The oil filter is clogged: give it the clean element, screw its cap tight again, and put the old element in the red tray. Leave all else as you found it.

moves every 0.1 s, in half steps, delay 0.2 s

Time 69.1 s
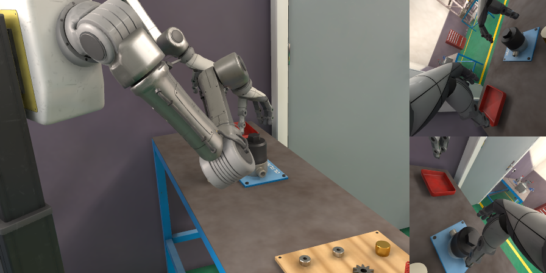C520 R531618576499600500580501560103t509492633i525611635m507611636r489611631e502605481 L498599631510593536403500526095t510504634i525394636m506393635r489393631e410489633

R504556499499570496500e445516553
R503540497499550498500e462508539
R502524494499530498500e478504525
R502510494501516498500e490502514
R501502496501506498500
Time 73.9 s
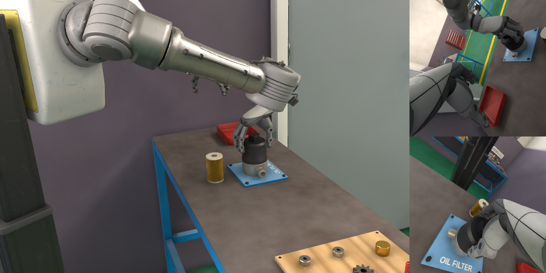C520 R534632572500600501407500464074t511506634i525595636m507598635r488594632e535562503 L498599631510593537403500526095t510504634i525394636m506393635r489393631e410488633

R494492498498462499500t502546490e492474543
Rt502546490
R492494498498498499500t502546490r501494499
Rt502546490
Rt502546490
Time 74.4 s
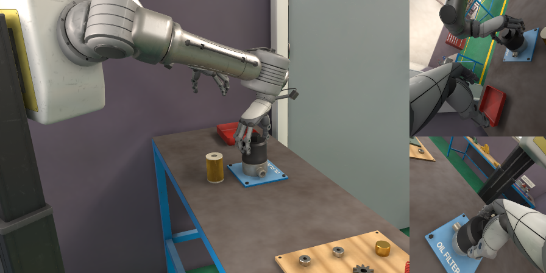C520 R534632572500600500422500437074t511506634i525595636m507598635r489594631e533557510 L498599631510593537403500526095t510504634i525394636m506393635r489393631e409488633

R496496499500500500500t502547491
Rt502547491
Rt502547490
Rt502547490
R498498499t502547490
Rt502547490
Rt502546490
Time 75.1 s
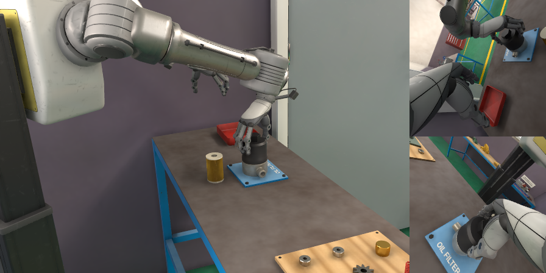C520 R534632572500600500422500437074t511506634i525595636m507599635r489594631e533557510 L498599631510593537403500526095t510504634i525394636m506393635r489393631e409488633

Rt502546490
Rt502544491i498478498
R495496496500502500500t500522499i499489500m500494500r500497500
R493494496500504500500t500499500i500499500m500499500r500499500
R493494496500506500500i500501500m500501500r500501500
R492494498t500501500
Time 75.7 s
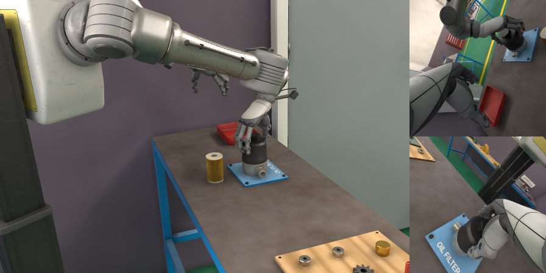C520 R534632572500600500421500438076t511504634i526595636m507599636r489594631e533557510 L498599631510593537403500526095t510504634i525394636m506393635r489393631e410488633

R494494498500502500500t500502500i500502500m500502500r500502500
R496496499500504500500t500501500i500502500m500502500r500503500
R497498497500520500500t500498500i500505500m500505500r500506500
R495498496500540500500t499494500i499509500m500508500r500508500
R495498494500568500500t499494500i499508500m500508500
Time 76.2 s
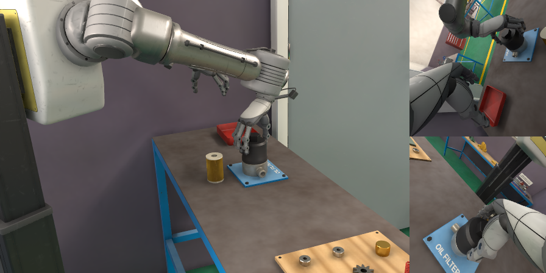C520 R533631572500600500417500444083t511501633i526599636m507602636r489598631e534558508 L498599631510593537403500526095t510504634i525394636m506393635r489393631e409488633

R495498496500594500500t499497500i499504500m500504500
R495498496502610501500t500501501i500499500m500500499e523516400
R492498498502614501500i500498500m500498500
R494498498502616501500t500502500i500498500m500497500
R494498500502614501500t500502500m500497500
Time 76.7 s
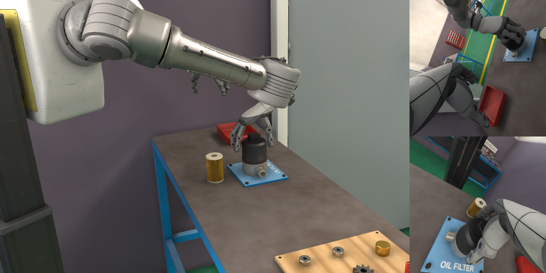C520 R532631572501600499401501514094t510496634i525605636m507608635r489604631e539561487 L498599631510593537403500526095t510504634i525394636m506393635r489393631e409488633

R493498502502614499500m500497500
R493498504502612499500
R492496506504610499500
R492496506504612499500e442592456
R494498507504614499500e420616483
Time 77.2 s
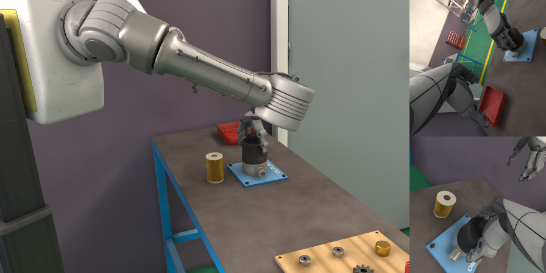C520 R531631572500600498462502592089t510498634i525604636m507604635r489604631e536569463 L498599631510593537403500526095t510504634i525394636m506393635r489393631e409489633

R498498508503616497500
R500498506501616496500
R500498506501614496500
R503498505499614496500
R503498505499616498500e421552608
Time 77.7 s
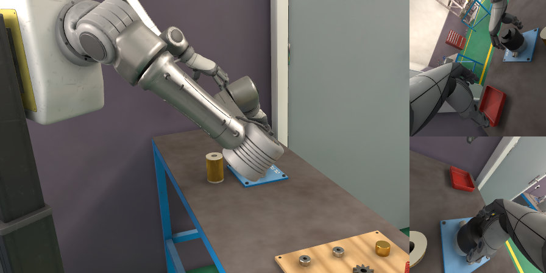C520 R531631574498600500561501580089t510498634i525604636m507604635r489604631e514597468 L498599631510593537403500526095t510504634i525394636m506393635r489393631e410489633

R501498502499604498500
R499498502497580495500
R498496499497550497500
R498496499499522498500
R499498498499506498500
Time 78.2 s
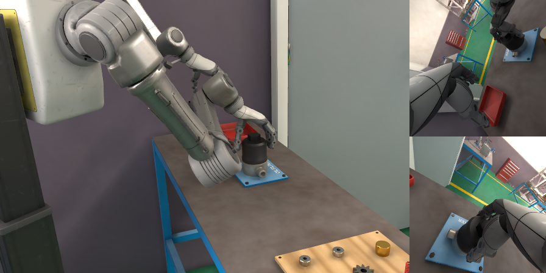C520 R532631575499600501600501504089t510498634i525604636m507604635r489604631e498605490 L498599631510593537403500526095t510504634i525394636m506393635r489393631e410488633

hold
hold
hold
hold
R498498499
hold
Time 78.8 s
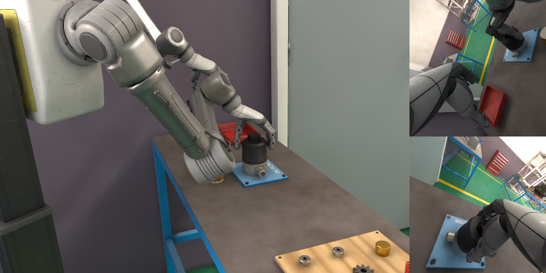C520 R532631575500600500600500499089t510498634i525604636m507604635r489604631e497605491 L498599631510593537403500526095t510504634i525394636m506393635r489393631e410489633

hold
Rm500498500r500498500
Rt501504500i500496500m500495500r500494500
Rt501507500i500493500m500492500r500491500
Rt502509500i500490500m500490500r500490500
Rt502510500i500490500m500501500r500490500
Rt500499500i500501500m500500499r500499500
Rt500512500i499496500m500496499r500499500
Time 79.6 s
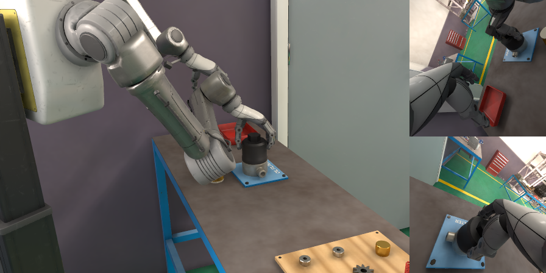C520 R532631575500600500600500499076t511505634i525596636m507599636r489594631e497605491 L498599631510593537403500526095t510504634i525394636m506393635r489393631e410489633

Rt501525498i499488500m500492499r500497500
R498498499500496500500t502534496i499481500m500489500r500495500
R498498499500476500500t502532496r500494500
R496498499500452500500t502534495i499480499m500487499e536490454
R494498498500422500500t502534495
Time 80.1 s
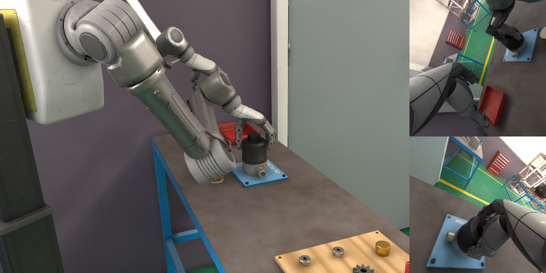C520 R532631575500600500600500506074t511507634i525596636m507599635r488595631e498605489 L498599631510593537403500526095t510504634i525394636m506393635r489393631e410488633

R495498496499396502500t502534495r501494500
R493498496501384502500t502535495e583444401
R493498496501384502500t502535495e590426414
R493498494501384502500t502535495e594408434
R493498494501384502500t502535495
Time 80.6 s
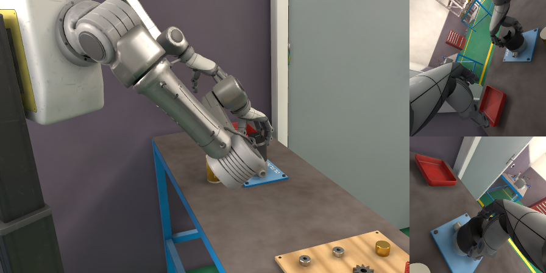C520 R531631574501600499548500588074t511506634i525595636m507598635r488594631e517594466 L498599630510592537403500526095t510504634i525394636m506393635r489393631e410489633

R495498494501386502500t502536495
R495498494499390502500t502536495m500489500e577386522
R497498495499394502500t502536495i499483499
R499498496499396504500t502536495
R499498496497390503500t502536495
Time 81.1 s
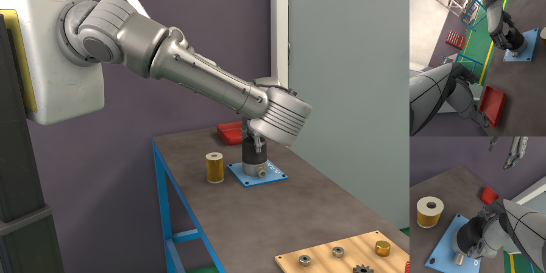C520 R531631573502600500459501591074t511506634i525594636m506598635r488593631e538565464 L498599631510592537403500526095t510504634i525394636m506393635r489393631e410489633

R499498498498386501500t502536495i498483499 L498498499
R500498500498382501500t502536495
R500498500498382501500t502536495
R499498502496382499500t502536495
R498498501496384499500t501536495
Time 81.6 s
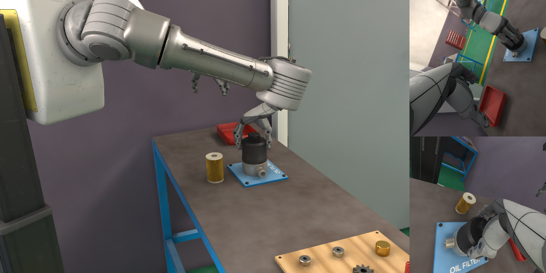C520 R533631572500600502401500512074t511506634i525594636m507598635r489593631e540558490 L498599630510592537403500526095t510504634i525394636m506393635r489393631e410488633

R497496503496400499500t501536495
R495496503496422499500t501536495m500490499
R494496500497452497500t501536495
Rt501536495
R492498500t501536495
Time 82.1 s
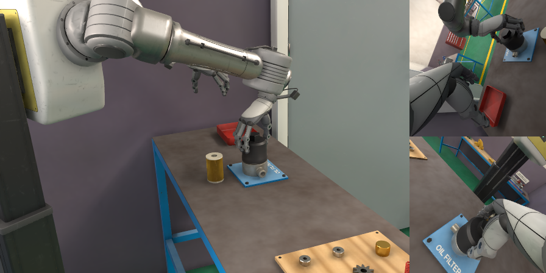C520 R534631572499600501421500438074t511506634i525594636m507598635r489593631e534556510 L498599631510593537403500526095t510504634i525394636m506393635r489393631e410488633

Rt501536495
R496496499500500500500t501536495
Rt501536495
Rt502536495
Rt502536495
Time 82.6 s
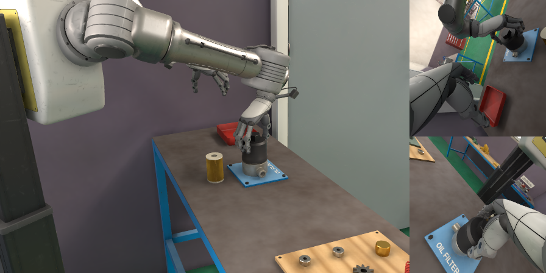C520 R534631572499600501422500437074t511506634i525594636m507598635r489593631e534556510 L498599631510593537403500526095t510504634i525394636m506393635r489393631e410488633

Rt501536495
R497498497500500500500t501536495
Rt501536495
Rt501536495
Rt501536495
R496498499t500522499i499490500m500494500r500497500
R494498500499504498500t500504500i500498500m500499500r500499500
R492498500t500499500i500501500m500501500r500501500
hold
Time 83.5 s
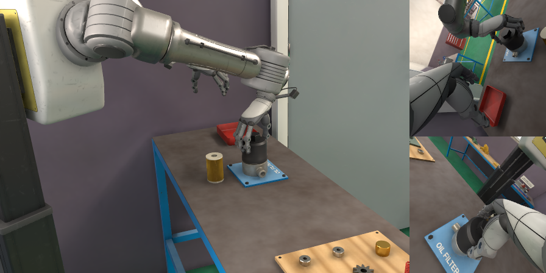C520 R534631572499600501422500437075t511505634i525595636m507598635r488593631e534556510 L498599631510593537403500526095t510504634i525394636m506393635r489393631e410488633

R494498500500502500500t500501500i500501500m500501500r500502500
R494498498500506500500t500501500i500502500m500502500r500502500
R496496499500516500500t500498500i500504500m500505500r500505500
R497496497500534500500t499494500i499508500m500507500r500510500
R495498494500558500500m500505500
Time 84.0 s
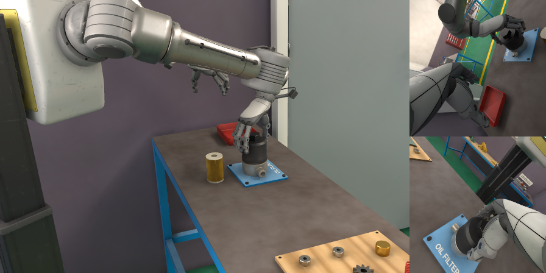C520 R533631572500600500419500441080t511502634i526597636m507600635r488595631e534557509 L498599631510593537403500526095t510504634i525394636m506393635r489393631e410488633

R495500494500586500500t500498500m500501500e521512435
R493498496500604500500
R495498496502612501500
R494498498502616501500
R494498500502616501500
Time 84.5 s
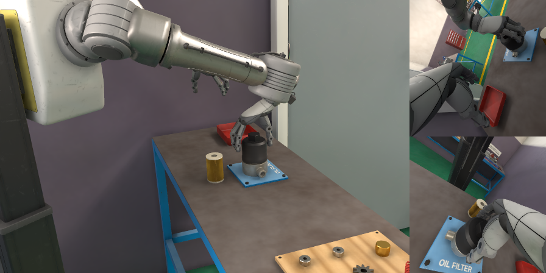C520 R532631572501600499400501507091t510497634i525604636m507605635r488605631e539560489 L498599631510593537403500526095t510504634i525394636m506393635r489393631e409488633

R493498502502614499500
R493498502502612499500e484534412
R491498504504610499500e460570428
R492498506504612499500e438600449
R494498507504614499500e423614478
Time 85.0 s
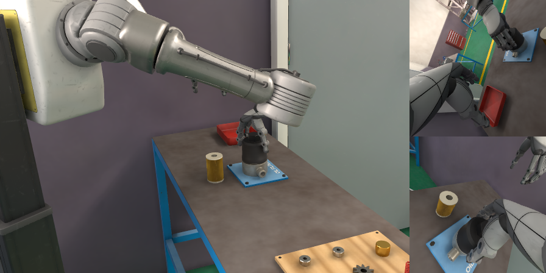C520 R531631573500600498465502594091t510498634i525604636m507605635r488605631e537568464 L498599631510593537403500526095t510504634i525394636m506393635r489393631e410488633

R498498508503614497500e412616508
R500498508501616496500e405610539
R500498506501616496500e406594566
R501498504499616496500
R501500502499616498500
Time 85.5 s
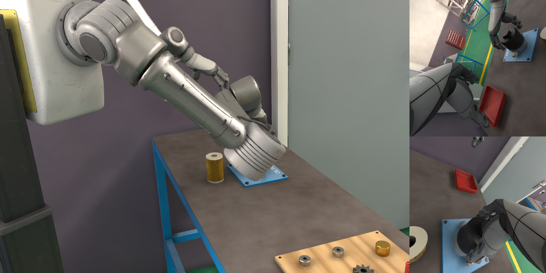C520 R531630575499600500563501578091t510498634i525604636m507605635r488605631e515596467 L498599631510593537403500526095t510504634i525394636m506393635r489393631e410489633

R501498502499608498500e427536608
R501498502497588497500
R500496500497562497500
R498498499497532497500
hold
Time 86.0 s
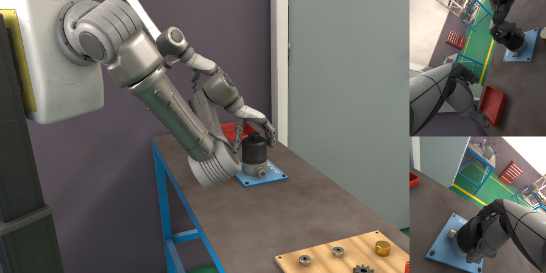C520 R532631575499600501600501503091t510498634i525604636m507605635r488605631e497606489 L498599631510593537403500526095t510504634i525394636m506393635r489393631e410489633

hold
hold
Rt500503500i500498500m500498500r500498500
R499498498t501506500i500495500m500494500r500494500
Rt501509500i500492500m500491500r500491500
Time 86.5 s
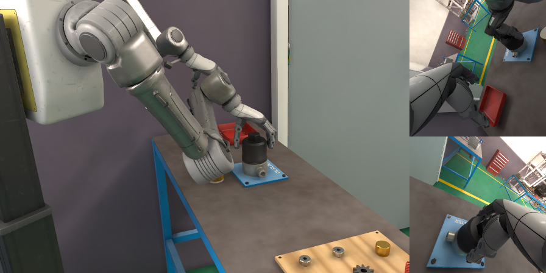C520 R532631575500600500600500499087t510499634i524603636m507603635r488604631e496606491 L498599631510593537403500526095t510504634i525394636m506393635r489393631e410488633

Rt502510500i500490500m500490500r500490500
Rt502510500i500496500m500501500r500490500
Rt500508500i500497500m499498499r500499500
Rt501521499i499490500m499494499r500498500
Rt502533497i499482500m500489500r500496500
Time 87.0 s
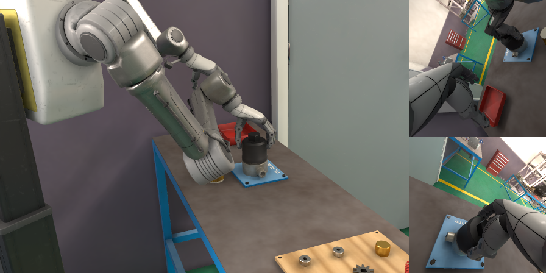C520 R532631575500600500600500499077t511506634i525598635m507601635r488595631e496606491 L498599631510593537403500526095t510504634i525394636m506393635r489393631e410488633

R498498499500492500500t502534496i499481500m500488500
R498498499500472500500t502535495i499479499m500486499
R496498499502446501500t502535495r501495500e538490447
R495498496502416501500t502535495m500487499
R495498496500392500500t502535495
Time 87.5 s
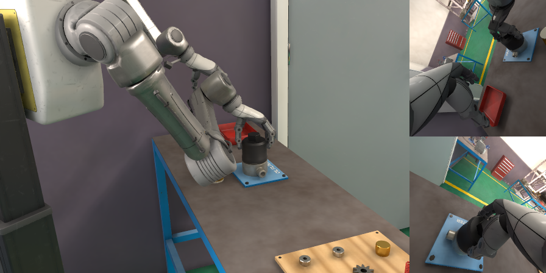C520 R532631575500600499598500519074t511507634i525596635m506599635r488595631e500605485 L498599631510593537403500526095t510504634i525394636m506393635r489393631e410489633

R493498496500384500500t502536494e587442402
R493498496502384501500t502536494i498481499m500488499
R495498494501384502500t502536494
R495498494501384502500t502536494
R495498494501384502500t502536494i499481499
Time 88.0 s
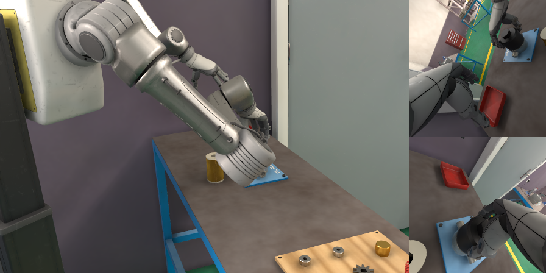C520 R531630574501600499524501597074t511507634i524596635m506599635r488594631e522589463 L498599630510592537403500526095t510504634i525394636m506393635r489393631e410489633

R497498495501386504500t502536494e580384527
R499498496499388504500t502537494m501489499
R499498496499390502500t502537495i499482499
R499498498498386501500t502537495r500496500
R499498498498382501500t502537495
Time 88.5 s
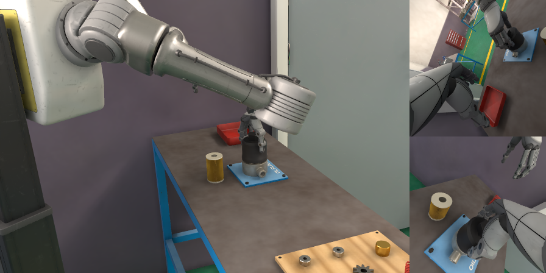C520 R532630572501600500436500577074t511506634i525595635m507598635r489594631e540562469 L498599631510592537403500526095t510504634i525394636m506393635r489393631e410489633

R500498500498382501500t502537495
R500498500498382501500t502537495
R498498501496382499500t502537495
R498498501496388499500t502537495
R497496503496410499500t502537495
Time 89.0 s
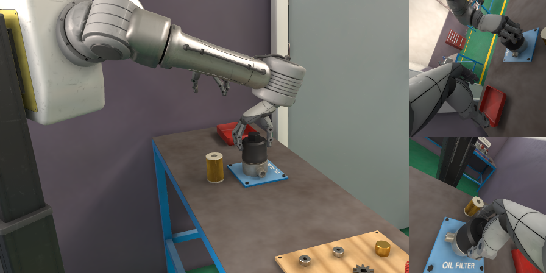C520 R533630572500600502402500481074t511506634i525595635m507598635r488593631e538558498 L498599631510592537403500526095t510504634i525394636m506393635r489393631e410488633

R496496501496434499500t502537495
R494498500496464499500t502537495
Rt502537495r501496500
R492498498499498498500t502537495
Rt502537495
